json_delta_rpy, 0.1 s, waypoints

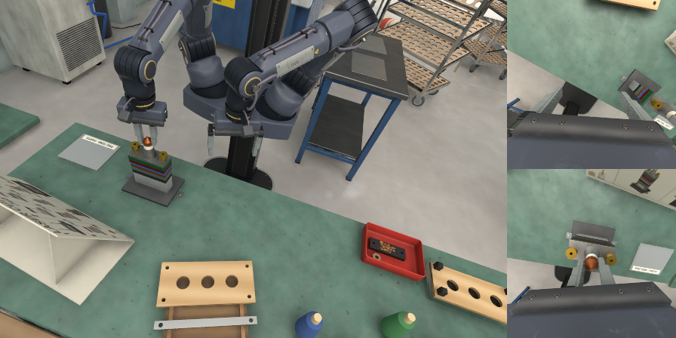R 524 -132 1005, 0 0 -100, 27 -96 -1, 25. L 482 105 1031, 0 0 -100, 45 -89 0, 110. Base. Camera 1032 253 1576, -68 -10 -73, -30 94 16

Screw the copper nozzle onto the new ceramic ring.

{"right": {"position": {"x": 0.7, "y": 0.5, "z": -0.4}, "rotation": {"roll": -0.3, "pitch": -0.3, "yaw": -6.5}, "grip": 0.00}, "left": {"position": {"x": 0.2, "y": -0.5, "z": -0.2}, "rotation": {"roll": 0.2, "pitch": 0.1, "yaw": 0.0}}, "base": {"forward": 0.8, "left": 0.8, "turn_left": 0.0}}
